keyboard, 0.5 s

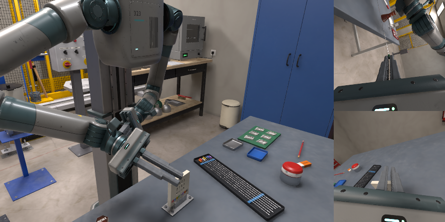R 31 364 463, 88 30 -37, -48 46 -75, 10. L -190 421 720, -36 27 -89, -30 -94 -17, 5. Camera 490, 1 36 93, 100 -2 0

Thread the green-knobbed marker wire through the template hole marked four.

L> d4 s5 x5
